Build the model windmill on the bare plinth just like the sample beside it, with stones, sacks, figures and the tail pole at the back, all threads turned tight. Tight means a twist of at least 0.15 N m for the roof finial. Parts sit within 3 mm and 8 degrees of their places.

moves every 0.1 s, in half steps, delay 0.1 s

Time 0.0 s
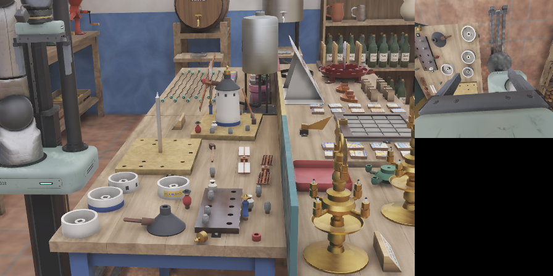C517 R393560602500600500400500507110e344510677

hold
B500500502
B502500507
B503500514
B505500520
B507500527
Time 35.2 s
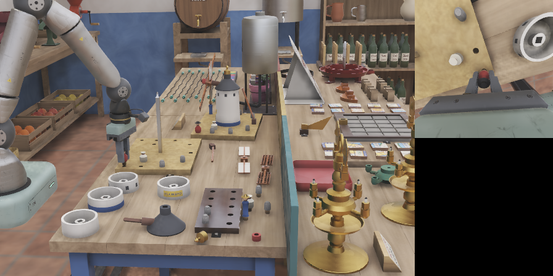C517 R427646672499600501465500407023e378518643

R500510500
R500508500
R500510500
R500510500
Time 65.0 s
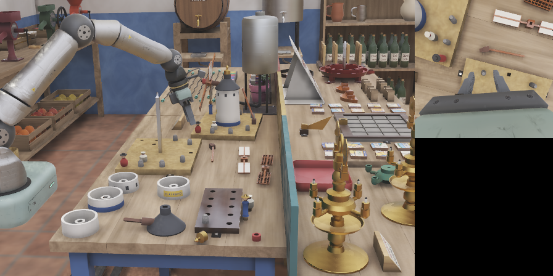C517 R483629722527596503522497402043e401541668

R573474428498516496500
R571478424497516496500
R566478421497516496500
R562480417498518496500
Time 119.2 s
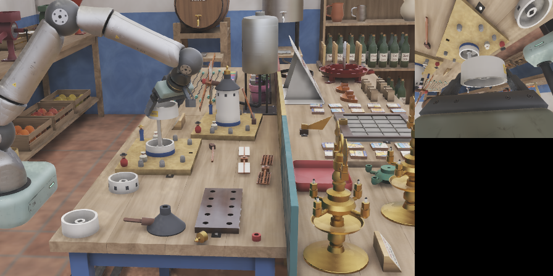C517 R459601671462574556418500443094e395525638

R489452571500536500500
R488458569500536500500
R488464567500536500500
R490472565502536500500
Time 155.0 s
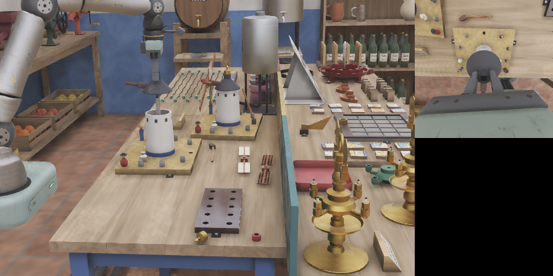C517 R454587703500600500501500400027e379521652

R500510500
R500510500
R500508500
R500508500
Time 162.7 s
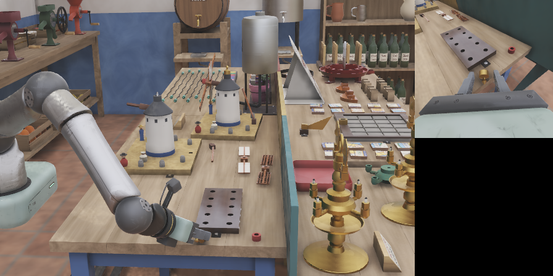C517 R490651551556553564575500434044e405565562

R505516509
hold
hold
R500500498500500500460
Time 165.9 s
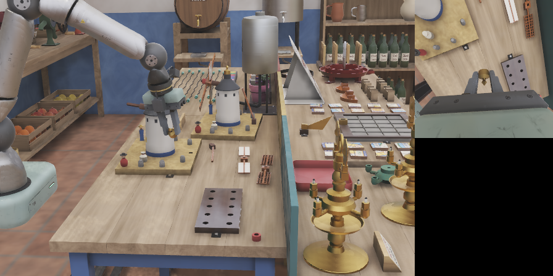C517 R469611642516599506593487465025e377516632

R476464596481494508500
R476466596479492510500e504506547
R478468596478492512500
R478468596478492512500
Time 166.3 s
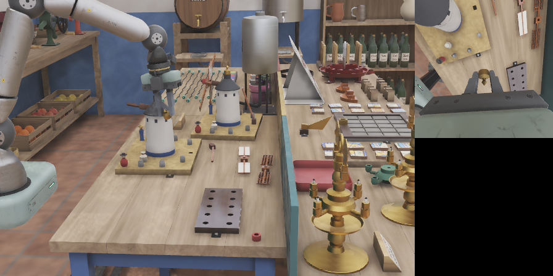C517 R464604660510599493595488471025e377516639

R477466594477492509500
R476466596475492511500
R477470596475492511500
R479474594472492513500
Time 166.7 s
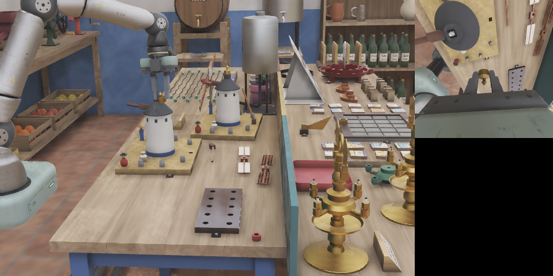C517 R459597681503597475597491479025e381521651

R477478588470490515500
R484494571468490514500
R489508545470490513500
R493510521483494508500
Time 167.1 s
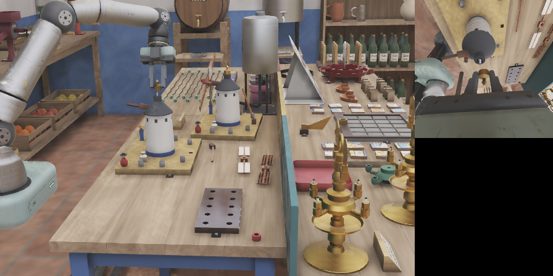C517 R455592700497589454599497487025e389532667

hold
hold
hold
hold
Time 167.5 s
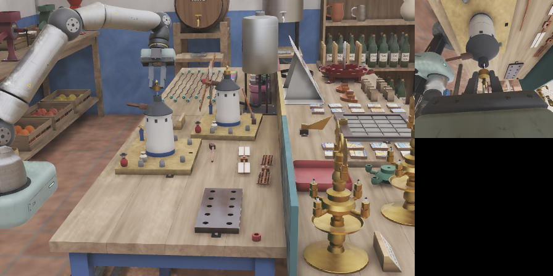C517 R454594703495585447599500490025e391537672

R502502500
R502506500
R500510500
R500510500
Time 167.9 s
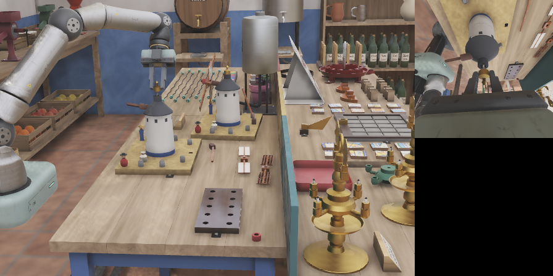C517 R454595703495585447599500490025e391537672

R500510500
R500510500
R500510500
R500510500
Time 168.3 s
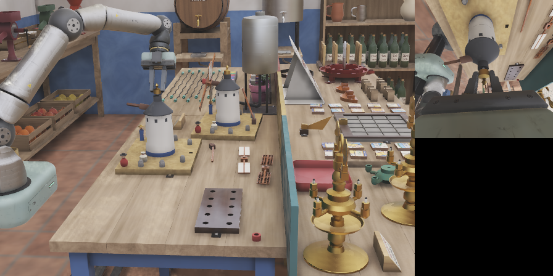C517 R454597703495585448599500490025e391537672

R500506500
hold
hold
R500500500
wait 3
R500500500500500500513
hold
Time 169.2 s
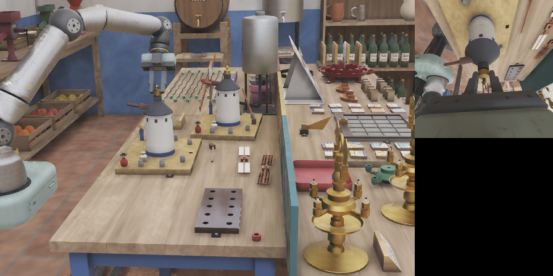C517 R454598703495585447599500490025e392537672

hold
hold
R501492506
R502472518502500500500
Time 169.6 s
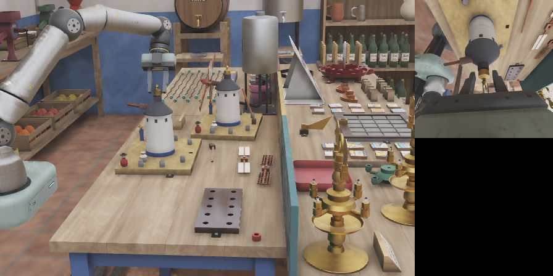C517 R454598703495585447599500490038e392537672

R501464522510498501500
R502472514522498499500
R500482500530500498506
R499486492535498496500
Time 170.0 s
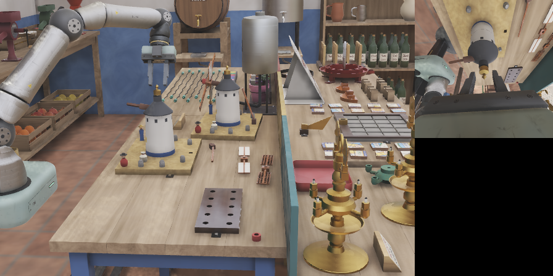C517 R455592707495589455600500491038e392536671

R499488488535498496500
R497488488535498496500
R499494490536498498500
R499498492536498498500
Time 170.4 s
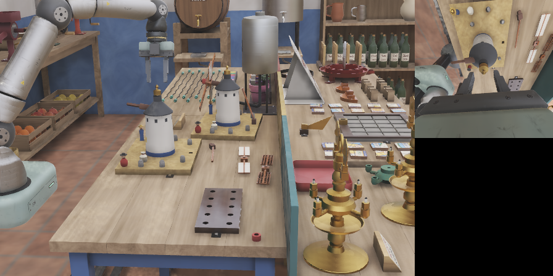C517 R454589704498598479600500492044e386526659

R500502496529500497500
R500502500514500498500
hold
hold
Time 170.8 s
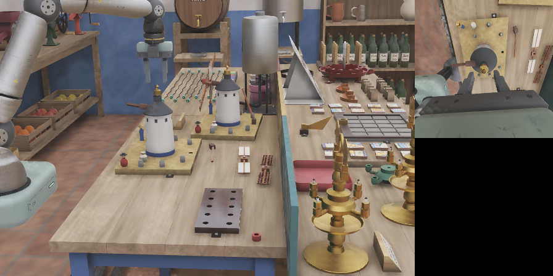C517 R454589703500600499600500493044e382521650

hold
R498514498502500500500
R498528498
R500534498
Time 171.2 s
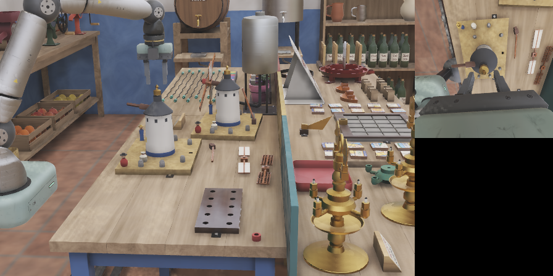C517 R454591703500600500600500493044e382521650

R500534500
R498528500
R498522500
R500512500
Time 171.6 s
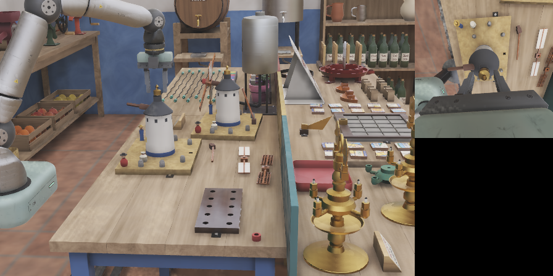C517 R454598703500600500600500493044e382521650

hold
hold
R500500500500500502460
R500500500500500502460
R500500500500500500465
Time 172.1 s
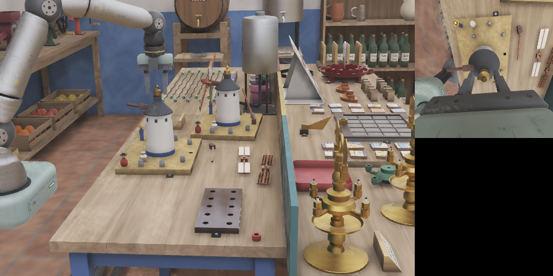C517 R454599703499600500600501493035e383522650

hold
hold
hold
R500500502500544500500
R500500502500588500500
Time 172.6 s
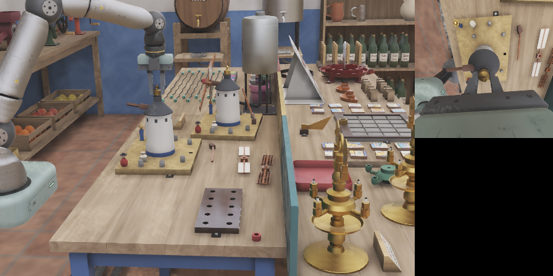C517 R454599703499600500600501493025e383522650

R500500500500604500500
R500500500500606500500
R500500500500606500500
R500500500498604500500
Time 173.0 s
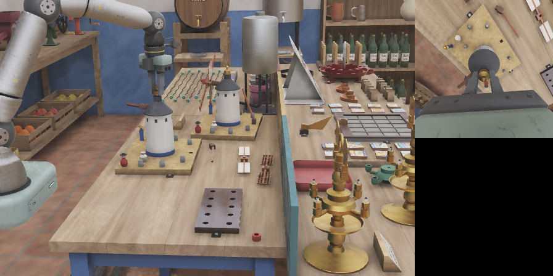C517 R454599703500600501562501422025e381521653

R502500500498604502500
R502500500500606502500e490502519
R502498498500606500500
R502498498498606500500
